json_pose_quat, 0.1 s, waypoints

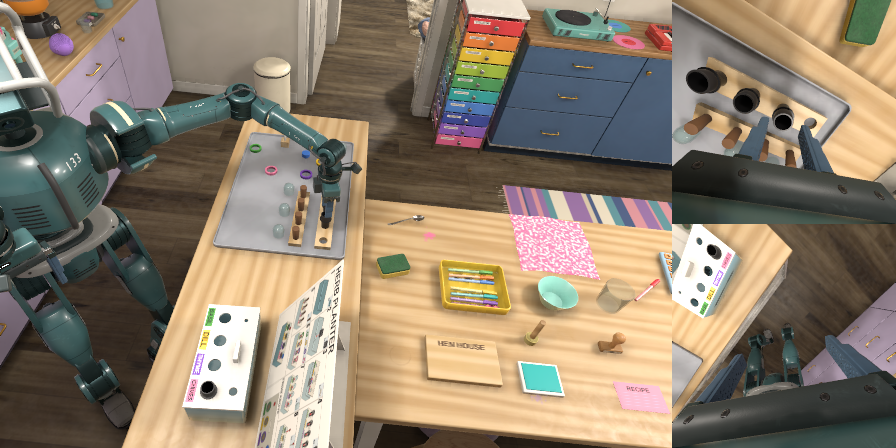R 383 -165 378, 0 0 -100, 0 -100 0, 110. L 422 592 99, 1 -1 -100, 79 -61 1, 42. Base. Camera 1055 -180 1084, -42 55 -72, 74 66 7
{"right": {"position": [0.383, -0.165, 0.378], "rotation": [0.001, -1.000, 0.000, 0.000], "gripper": 0.110}, "left": {"position": [0.422, 0.592, 0.099], "rotation": [0.006, 0.897, 0.441, 0.000], "gripper": 0.042}, "base": [0.000, 0.000, 0.000]}

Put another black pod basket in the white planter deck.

{"left": {"position": [0.421, 0.592, 0.074]}}
